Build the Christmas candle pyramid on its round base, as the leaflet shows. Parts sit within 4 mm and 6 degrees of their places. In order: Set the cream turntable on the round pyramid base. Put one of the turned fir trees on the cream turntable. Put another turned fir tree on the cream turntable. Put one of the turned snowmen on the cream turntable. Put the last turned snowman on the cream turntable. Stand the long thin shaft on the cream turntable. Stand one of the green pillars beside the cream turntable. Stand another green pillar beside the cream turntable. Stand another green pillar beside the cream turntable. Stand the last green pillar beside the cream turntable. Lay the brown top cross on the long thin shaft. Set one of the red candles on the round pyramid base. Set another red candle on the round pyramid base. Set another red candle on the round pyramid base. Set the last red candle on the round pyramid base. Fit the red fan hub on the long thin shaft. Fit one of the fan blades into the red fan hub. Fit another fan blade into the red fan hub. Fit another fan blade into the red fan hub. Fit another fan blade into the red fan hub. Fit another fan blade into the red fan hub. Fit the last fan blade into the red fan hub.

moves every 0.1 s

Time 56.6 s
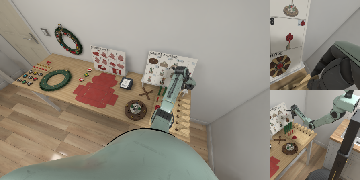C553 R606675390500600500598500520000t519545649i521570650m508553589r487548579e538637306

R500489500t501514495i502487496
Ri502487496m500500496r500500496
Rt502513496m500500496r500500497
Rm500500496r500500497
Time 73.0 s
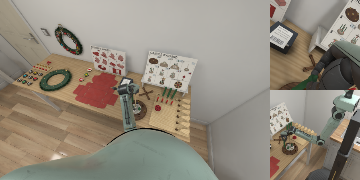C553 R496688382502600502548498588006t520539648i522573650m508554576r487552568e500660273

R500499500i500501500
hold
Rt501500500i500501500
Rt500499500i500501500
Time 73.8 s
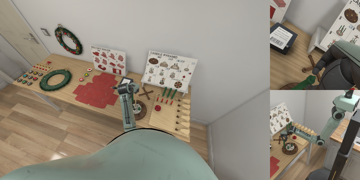C553 R496685382502600502548498588017t520531649i521582650m508552583r487549574e500660273

R500480500m499500507r500499506
R502479500m499501504r500500504
R512486503m500500503
R525496507500501500500t500499500i499501500m500500502
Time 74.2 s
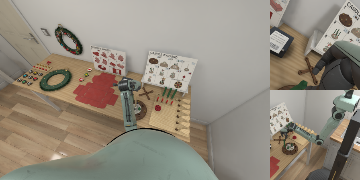C553 R500678383502600502548498588018t519530649i521582650m508552588r487549579e500659277

R538501510t500497500i499503500r500500501
R546501512500502500500m500501501
R549501513t500498500
R549501514500502500500
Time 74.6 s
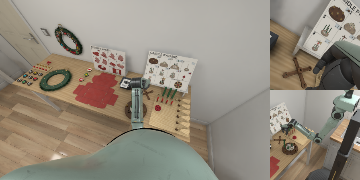C553 R520679388502600501550498587022t519527649i520585650m508552589r487549580e505658280

R550501513
R550501513500502500500
R550501513
R549501514500501500500
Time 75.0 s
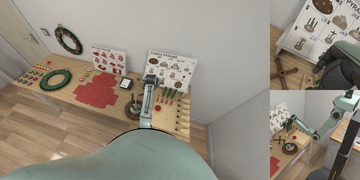C553 R542680394501600500552499586022t519527649i520585650m508552590r487549580e513655287

R549501513500502500500
R549501513
R549501513501502500500
R547501513
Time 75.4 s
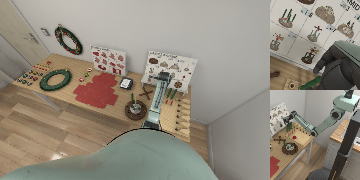C553 R564680400500600500554500584022t519527649i520585650m508553590r487549580e522650294

R540501511500501500500
R530500508500501500500
R516500504
hold
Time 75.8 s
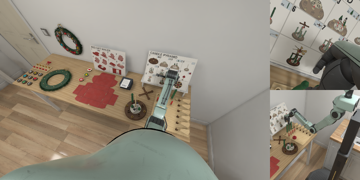C553 R575681403499600500555501584022t519527649i520585650m508553590r487549580e528645299

hold
hold
hold
hold
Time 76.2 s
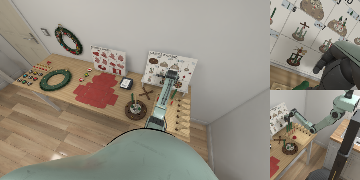C553 R574681403500600500555500584022t519527649i520585650m508553590r487549580e528646299

hold
hold
R500511500
R501522500500500499500t500503500i500497500
R501525500t500506500i500493500
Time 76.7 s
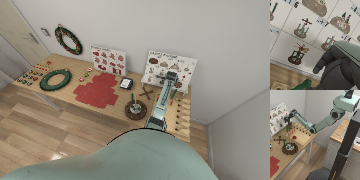C553 R575685403500600500555500584022t519528649i520584650m508553590r487549580e528646298

R500521500
R500512500t500505500i501493500
Rt500504500i501493500
R500499500t500504500i501493500
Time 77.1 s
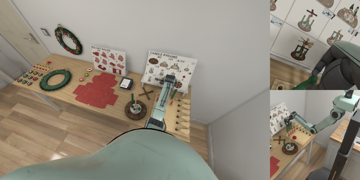C553 R575691403500600500555500584011t519534649i521576651m508553590r487549580e528647297

Rt500504500i501493500
Rt500500499i500497500
Rt501507498i501492497m500500499r500500499
Rt501515496i502486495m500499496r500500496
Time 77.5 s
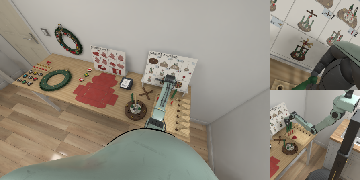C553 R575691403500600500555500584008t519535648i521571651m508553589r487549580e528647297

R500499500t502521494i503482493
R500494500t502520494m500500496r500500496
R500489500t502520494i503482493m500500496r500500497
R500486500m500500496r500500497
